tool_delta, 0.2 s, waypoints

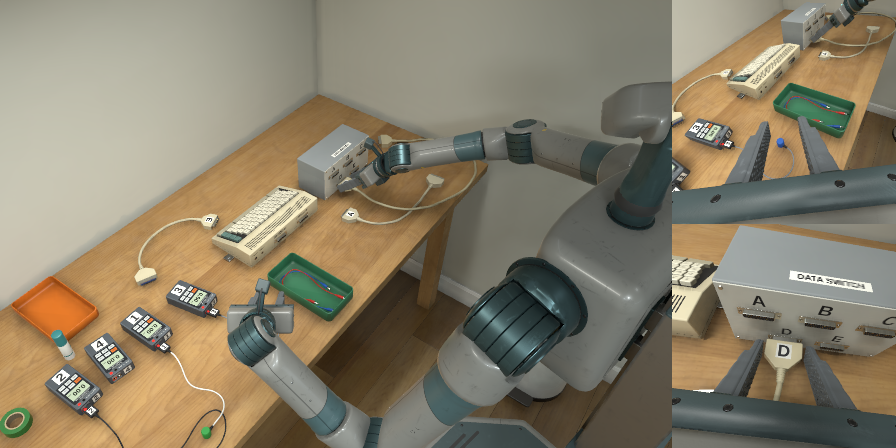R 41 1139 1346, -56 71 43, 61 0 80, 60. L -149 990 766, 0 58 82, 100 0 0, 41. Base. Camera 1181, 0 70 71, 100 0 0

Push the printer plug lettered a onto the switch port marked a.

R494491466501499499500 L500500500 B500500500
